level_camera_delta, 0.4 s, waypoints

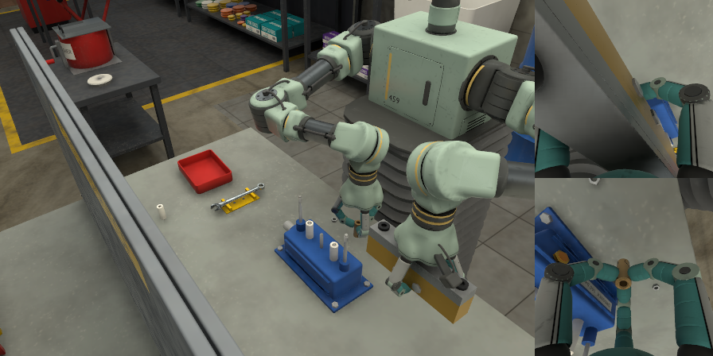R 165 712 723, 0 100 0, 90 0 -44, 13, tips 0 -15 132, 12 7 132, -12 7 132. L 208 592 461, -3 100 -2, -83 -3 -55, 27, tips 0 21 133, 19 -11 133, -18 -11 132. Base. Camera 777, -4 60 80, 100 7 0

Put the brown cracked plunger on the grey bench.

R516539511500500500488t500507496i490495493m509495494 L500493501500500500485t500494495i497504497m503504496 B500500500
